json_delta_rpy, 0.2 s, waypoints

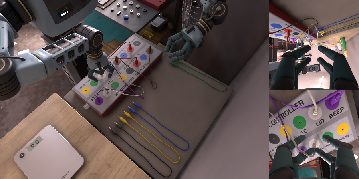R 314 -87 75, 2 -4 -100, -50 -87 2, 44, tips 19 -30 131, 19 30 131, -19 9 125, -19 -8 125. L 531 121 180, -30 -81 -50, 89 -42 15, 18, tips 19 17 131, 19 -17 131, -19 -17 131, -19 17 131. Base. Camera 745 -328 751, -34 35 -87, 77 64 -4

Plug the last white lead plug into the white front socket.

{"right": {"position": {"x": 0.2, "y": -0.4, "z": 1.6}, "rotation": {"roll": -0.4, "pitch": -0.4, "yaw": 0.0}, "thumb": {"thumb_x": 0.0, "thumb_y": 0.2, "thumb_z": 0.0}, "index": {"index_x": 0.0, "index_y": -0.3, "index_z": 0.0}, "middle": {"middle_x": 0.0, "middle_y": -17.0, "middle_z": -8.4}, "ring": {"ring_x": 0.0, "ring_y": 16.2, "ring_z": -8.1}}, "left": {"position": {"x": 0.5, "y": 0.0, "z": 0.1}, "thumb": {"thumb_x": 0.0, "thumb_y": 0.1, "thumb_z": 0.0}, "index": {"index_x": 0.0, "index_y": -0.1, "index_z": -0.1}, "middle": {"middle_x": 0.0, "middle_y": 0.7, "middle_z": -0.2}, "ring": {"ring_x": 0.0, "ring_y": 0.3, "ring_z": 0.1}}, "base": {"forward": 0.0, "left": 0.1, "turn_left": 0.0}}
